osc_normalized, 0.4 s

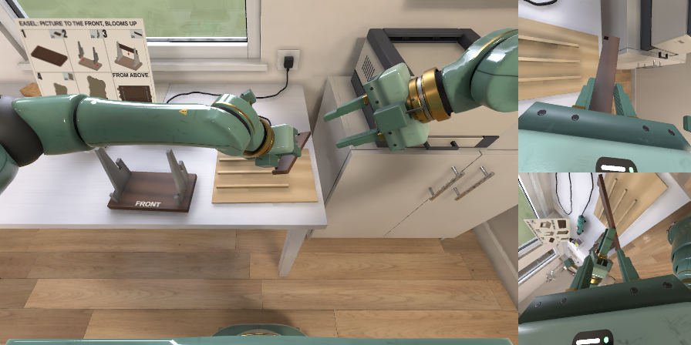R 452 -141 293, 29 65 -70, -54 -50 -68, 43. L 491 -65 183, 40 -53 -75, -25 -85 46, 35. Base. Head 0 54. Camera 148 0 581, 59 0 -81, 0 -100 0

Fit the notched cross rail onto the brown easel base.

[0.052, 0.110, -0.024, 0.081, 0.122, -0.088, 0.26, -0.100, 0.165, 0.274, -0.267, 0.234, -0.225, 1.00, 0.000, 0.000, 0.000, 0.000, 0.000]
